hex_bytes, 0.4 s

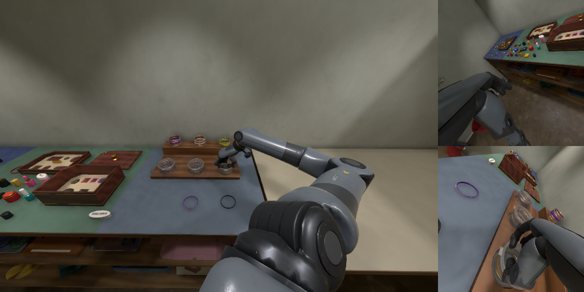R 34 510 582, 1 100 6, -99 0 15, 8, tips 18 29 105, 25 63 106, 6 44 69, -13 41 62. L -558 260 -82, 0 100 0, 87 0 -50, 96, tips 17 13 122, 29 -106 123, 6 -107 125, -18 -107 121. Base. Head -60 33. Camera 563, 0 54 84, 100 0 0

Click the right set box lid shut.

8547F565080080080082F7FB6C18CF81B92C8D18007FF8478017F5833800800800800800800000800800800800800800800800800800800800800800800800800
